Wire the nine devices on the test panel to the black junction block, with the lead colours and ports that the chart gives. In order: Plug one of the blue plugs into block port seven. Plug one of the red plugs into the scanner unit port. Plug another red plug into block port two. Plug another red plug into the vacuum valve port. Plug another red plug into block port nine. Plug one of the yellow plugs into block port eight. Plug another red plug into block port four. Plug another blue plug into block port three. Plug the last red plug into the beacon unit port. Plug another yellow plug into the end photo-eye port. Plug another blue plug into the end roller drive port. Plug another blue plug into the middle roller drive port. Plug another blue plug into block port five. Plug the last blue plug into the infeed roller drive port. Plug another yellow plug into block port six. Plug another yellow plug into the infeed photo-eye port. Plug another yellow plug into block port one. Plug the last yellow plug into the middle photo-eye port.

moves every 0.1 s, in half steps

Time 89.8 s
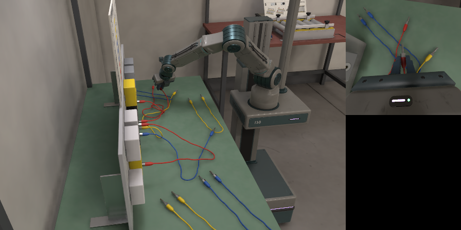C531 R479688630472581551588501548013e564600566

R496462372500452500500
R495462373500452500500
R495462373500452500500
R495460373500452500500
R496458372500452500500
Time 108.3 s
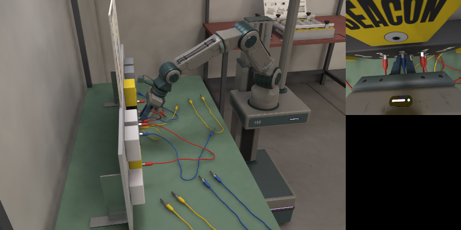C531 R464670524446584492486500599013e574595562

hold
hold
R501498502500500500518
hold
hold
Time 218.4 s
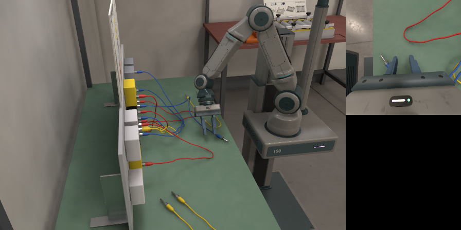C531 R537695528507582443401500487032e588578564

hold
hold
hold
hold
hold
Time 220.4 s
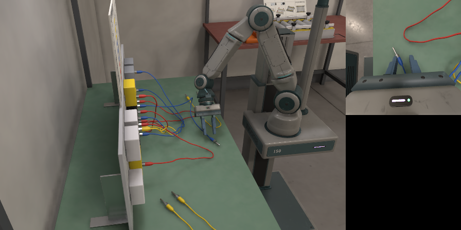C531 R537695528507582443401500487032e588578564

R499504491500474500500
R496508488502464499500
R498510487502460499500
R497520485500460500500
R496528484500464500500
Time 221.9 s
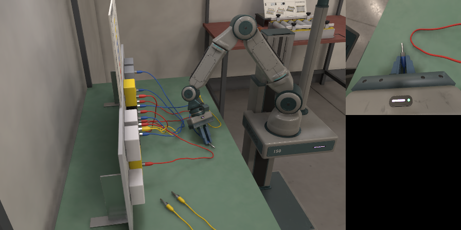C531 R536704523530582451415499447013e573587564

hold
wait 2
R502478503502506499500
R498446504502514496500
R490408503502524499500
R482388503500536500500
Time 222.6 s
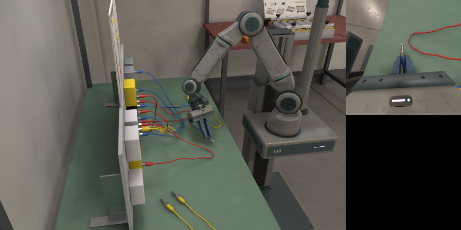C531 R535696524528582450412501453013e581582562

R471380508499550498500
R457382516497560500500
R441390528498568501500
R428400540498574501500
R417412552500574500500
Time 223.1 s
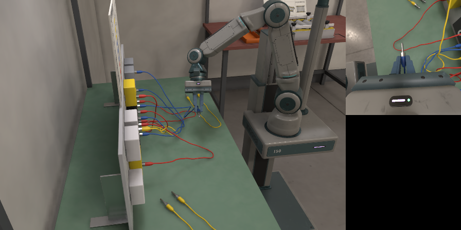C531 R525666529499582442400500502013e602572557

R410422563500574500500
R405434571501572502500
R405444576501570502500
R402454583501568502500
R400462587501566502500
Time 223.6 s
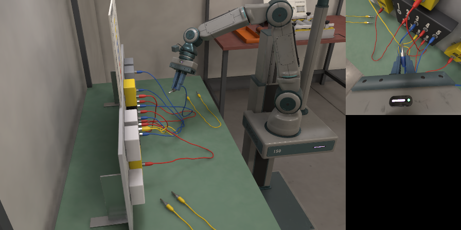C531 R498646550462582457426501567013e604572557

R401472589503566500500e460514516
R401484591503566500500
R402504590503564500500
R411526582502558499500
R435542557500544500500
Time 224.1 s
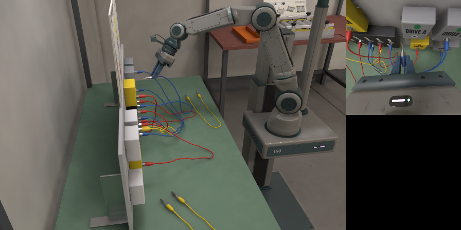C531 R474645573446583486475500597013e589577560

R463546531501528502500
R487532512501514502500
hold
hold
hold
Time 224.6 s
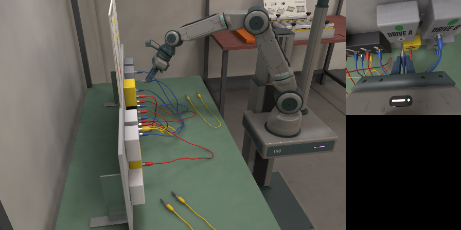C531 R469651577444583493488500599013e585579560

hold
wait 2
R496498498
R490496497
R485496496
R480498497
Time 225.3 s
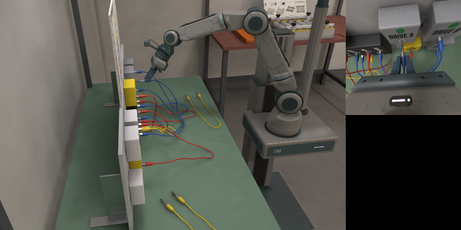C531 R467650577444583493488500599013e583580560

R476498498
R473500497
R469502495
R469502495
R466502495
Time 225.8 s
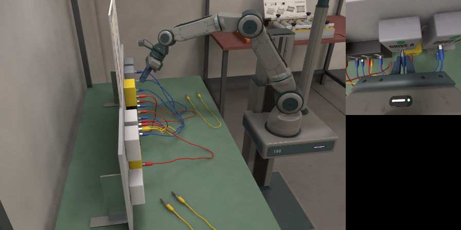C531 R461650576445583493488500599013e578583560

R465502493
R471502494
R480502497
hold
hold
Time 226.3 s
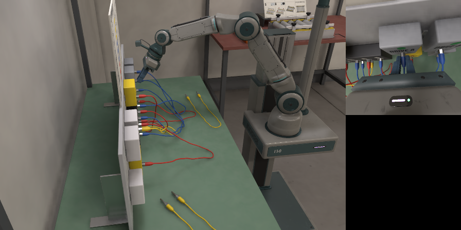C531 R459650576446584493488500599013e575585560

R493504497
R503504498
R504504499
R506502498500498500500
R506502501
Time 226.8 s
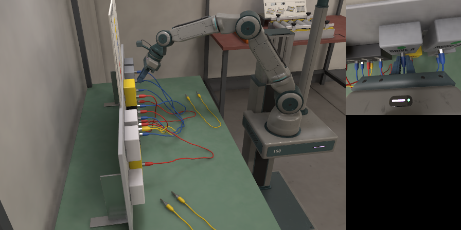C531 R459650576444583494488499599013e577584560

hold
R502498499500500500500
hold
hold
hold
R500500500
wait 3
R500500500500500500519
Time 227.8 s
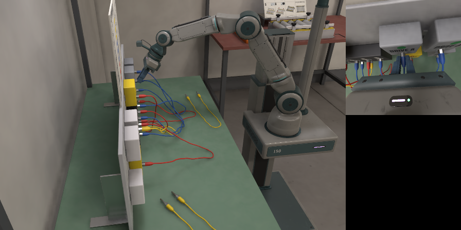C531 R459650576444583494488499599013e576584560

hold
hold
hold
hold
R514490495499502498500
R535474487499504498500
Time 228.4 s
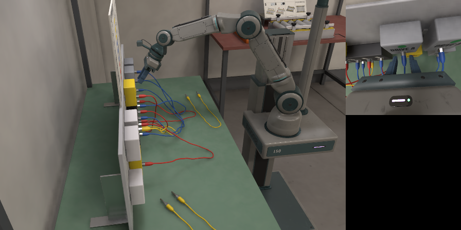C531 R461649575445583494489500599032e577583559

R554460466498508501500
R563456440500514503500
R562462416500518503500
R559470403501518502500
R554480397501520502500
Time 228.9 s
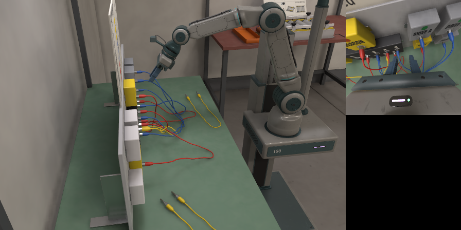C531 R476639556442582502502500600032e595574549

R549486393500520503500
R545492391500520503500
R543496392500520503500
R541502389500520503500
R541506389501520502500
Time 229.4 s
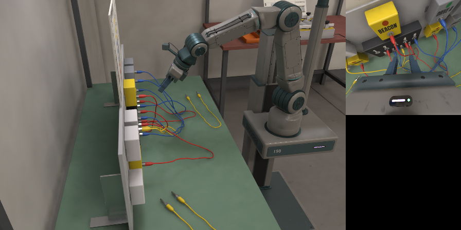C531 R486638530441580511519500598032e606571541

R538510389501520502500
R534514389500522503500
R534518389500522503500
R534522389501522502500
R532528391502520503500e475520442
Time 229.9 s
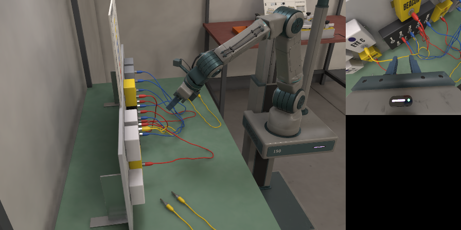C531 R496642497443578525539499592032e604574529

R530532392501520504500
R529536393500520503500
R528540391501520502500
R524546394502522503500
R525550398502522503500
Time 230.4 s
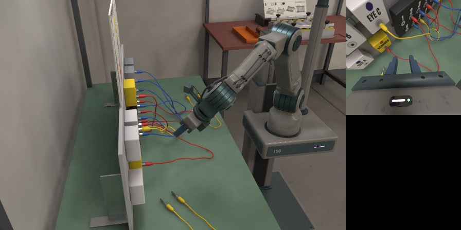C531 R502652471446576536555499584032e597583509

R522556400501520502500
R520564404501520502500
R516574409502520503500
R514582416502518503500e471592419
R507590431501516502500e470596431
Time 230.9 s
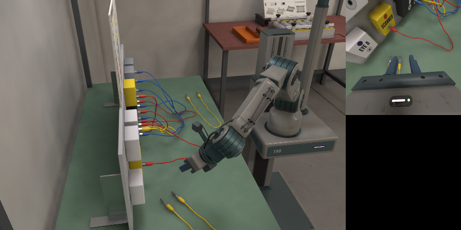C531 R507672444453574547570499571032e590604485

R500598448501514502500e472596441
R498592467501510502500e478578456
R493572487500506500500
R492542503
R495518504
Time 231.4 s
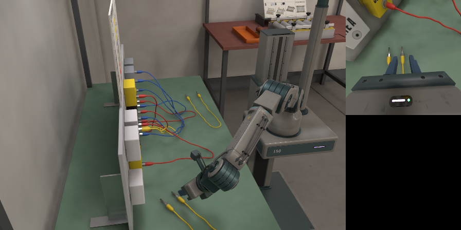C531 R506690439456574551575499566032e585621476

hold
hold
hold
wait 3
R490516507500502503500
R480532517500506503500
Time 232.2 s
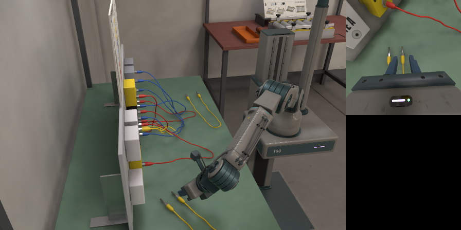C531 R506691439455574551575500566032e585622476

R477548519501506502500
R481552514
R489544508
R495528506
R497518502
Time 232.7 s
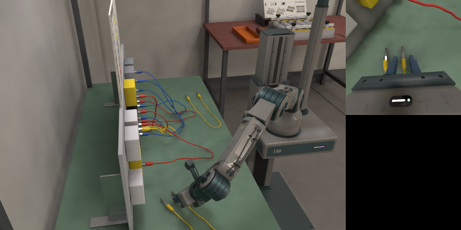C531 R501703443456573552577500564032e581628474

R500514500
hold
R500508500500500500468
hold
hold
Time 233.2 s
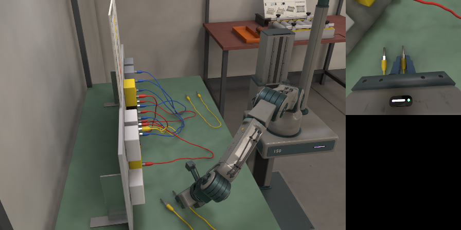C531 R502703443456573553577500564014e582628474

hold
hold
hold
R502478496
R506446495
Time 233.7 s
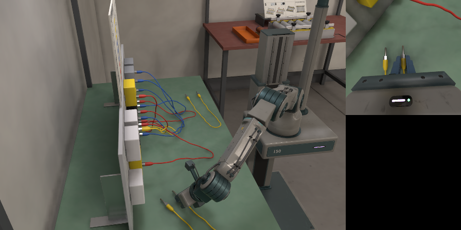C531 R502701442456573553577500564014e582628474

R515406497498496501500
R520386500500494500500
R524376510502490499500e529420536
R525378521501486502500e531410547
R524382537501482502500
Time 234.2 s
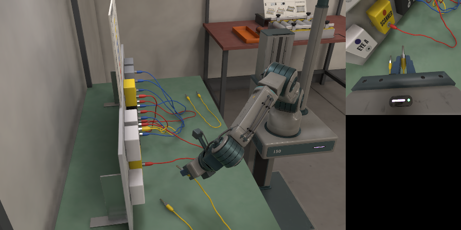C531 R507671445451572548571501571014e589609482

R522388551500478500500
R514402571500474500500
R504416588500468500500
R488434600500464500500
R474452608500462500500
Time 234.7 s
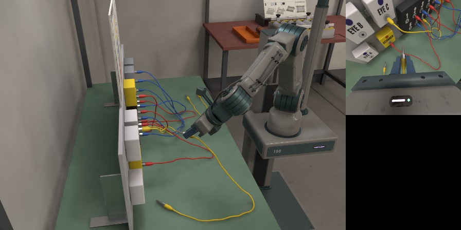C531 R508648467439572532548501588014e601583507

R460476608502460499500
R450494605502458499500
R441514599499460498500
R435530594499462498500
R432550584499464498500
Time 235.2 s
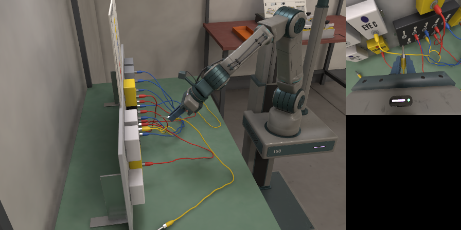C531 R493651494432573509514500599014e605574528

R433566571499466498500
R438584557499470498500
R443596544500474500500
R452608530500480500500
R463612517499484498500
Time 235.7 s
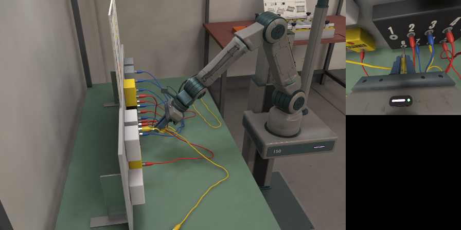C531 R479675507433574493490500599014e590579530

R477596506499488498500
R488570501500492500500
R496538498
hold
hold
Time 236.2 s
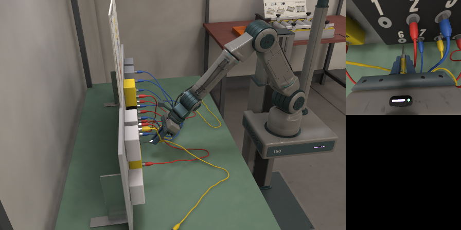C531 R476688507434574490485501599014e581585525

hold
hold
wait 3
R498498501
R496492498
R492490499501500502500
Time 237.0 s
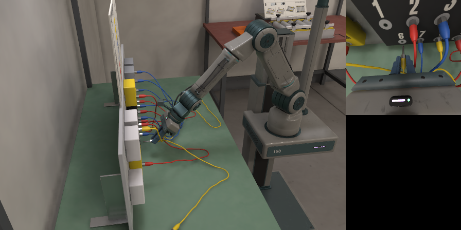C531 R475686507433574490485500599014e581585525

R489494498
R486500498
R480500497
R475500496
R475500496
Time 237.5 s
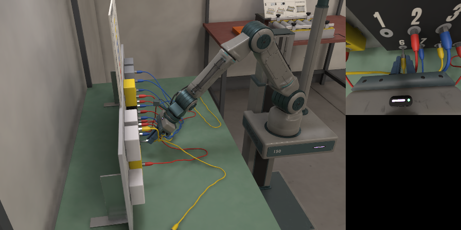C531 R472686506433574490485500599014e578586527

R470500497
R468500496
R466500495
R465500496
R469500495
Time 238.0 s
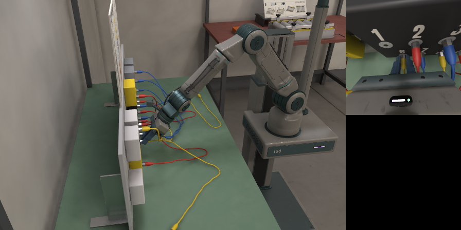C531 R466686506434575490486500599013e573589529

hold
hold
hold
R492500499
R503500500
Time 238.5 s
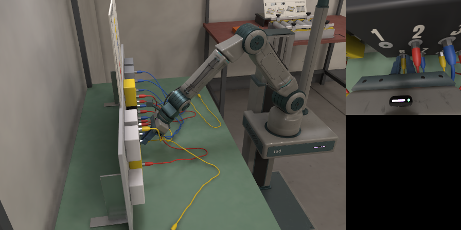C531 R466686506434575490485500599013e572589530

R506500501
hold
hold
hold
hold
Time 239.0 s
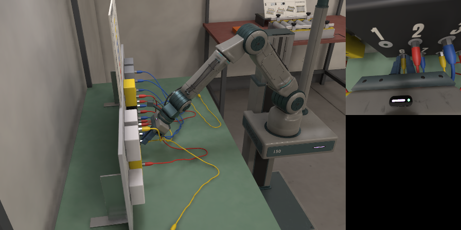C531 R466686506433574490485500599013e573589528

hold
R500500500
hold
hold
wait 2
R502500499500500500518
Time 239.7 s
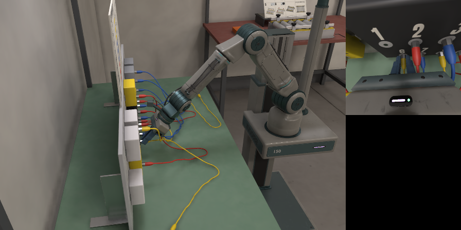C531 R466686506433574490485500599013e573589528

hold
hold
hold
R510492507
R531478509
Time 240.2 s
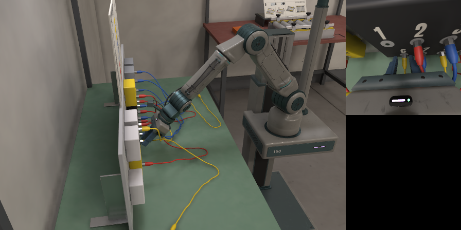C531 R466686505433574490485500599031e574588528

R556458509500498500500
R578438503500494500500
R588428496500492497500
R590424482501490494500
R586426462501486494500
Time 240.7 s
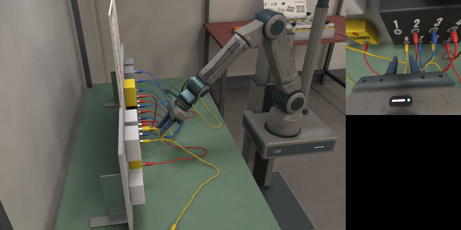C531 R483672505435575487481500598031e593576537

R579430443503480493500
R568438424504474492500
R554450404504470492500
R539464390504468492500
R527482380504464492500
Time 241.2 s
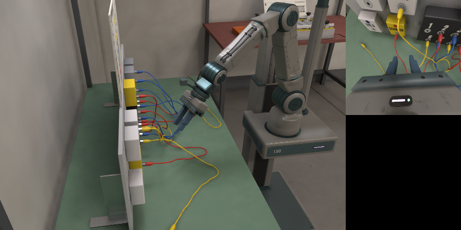C531 R502655483444579475458499591031e603572541

R514496376503462493500
R507508377503462493500
R499518380502462496500e420536471
R495530380500462497500e415544468
R490540387500464500500e415552460
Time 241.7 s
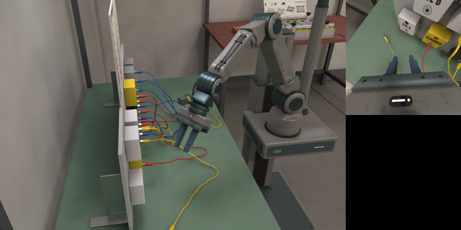C531 R503657454458582462432500573031e585580534

R489550389500466500500e417560456
R488558395500466500500
R486568402498468501500
R486578412497472502500
R487586423496476501500
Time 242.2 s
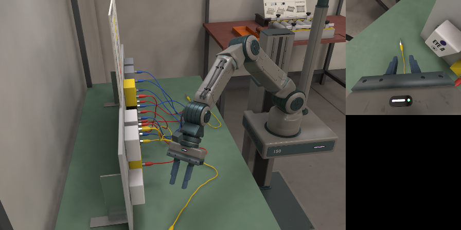C531 R499673426472583451413500549031e564599521

R488584442497482500500
R490570463498490501500
R495546479
R498520494
R498506501500500500500
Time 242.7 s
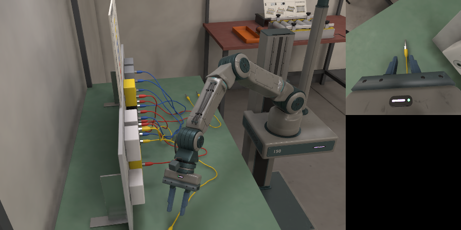C531 R497690415478582447408500539031e557611514

hold
hold
hold
hold
R498498501
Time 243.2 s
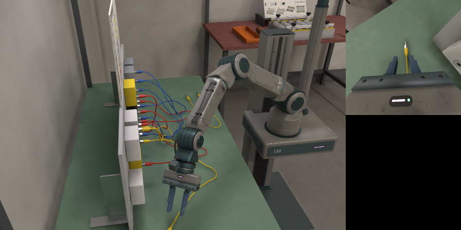C531 R497690415478582447408500539031e557611514

hold
hold
hold
hold
hold
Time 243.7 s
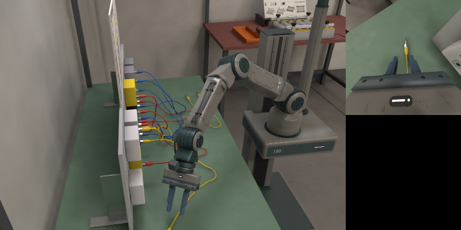C531 R497690415478582447408500539031e557611514

hold
hold
hold
hold
hold
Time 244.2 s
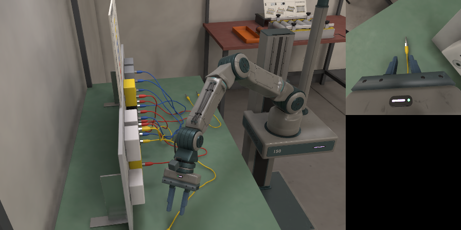C531 R497690415478582447408500539031e557611514

R488508487
R476516470498502501500
R469528461500504500500
R469532461500504500500
R471540464500504500500
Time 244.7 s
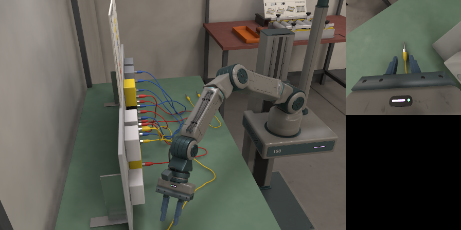C531 R491695408477582448409500541031e554621507

R475546472
R484538482498502501500
R493526490
R498516497
R500512500
